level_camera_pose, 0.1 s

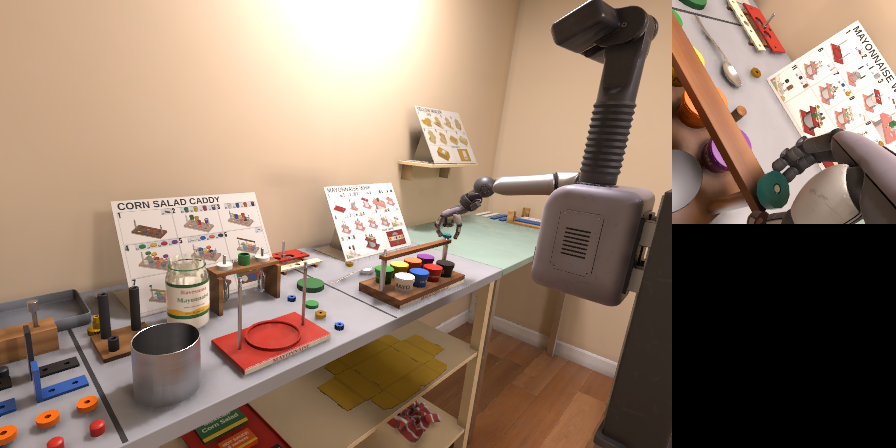R 408 313 1269, 1 100 -1, -84 2 54, 38, tips 13 14 104, 20 64 105, 5 64 105, -8 34 55. Base. Camera 1317, 1 23 97, 100 -6 0
R602578567501600499416502554038t500500500i500500500m500500500r500500500 B500500500

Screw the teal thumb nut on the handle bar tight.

R602578567500600500400500505039
